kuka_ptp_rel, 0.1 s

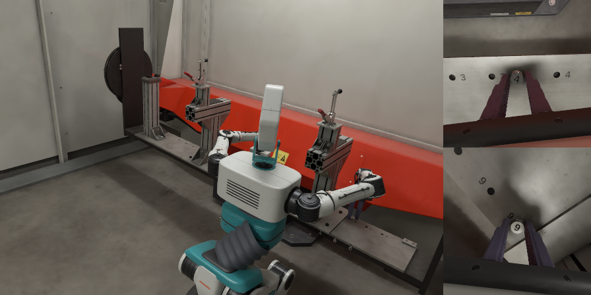R joints 103 31 -124 64 -67 72 162, 588 -280 34, 0 0 -100, -69 72 0, 30. L joints 93 38 -104 55 99 -81 -159, 598 357 35, 0 0 -100, 10 -99 0, 30. Torso joints 37. Base. Camera -1031 -662 1043, 71 58 -41, 66 -75 7

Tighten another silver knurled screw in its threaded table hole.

R: PTP_REL {A1 -0.34, A2 0.31, A3 1.35, A4 -0.09, A5 -0.91, A6 0.88, A7 -12.54}
L: PTP_REL {A1 0.21, A2 0.01, A3 0.23, A4 0.00, A5 -0.09, A6 -0.41, A7 12.73}
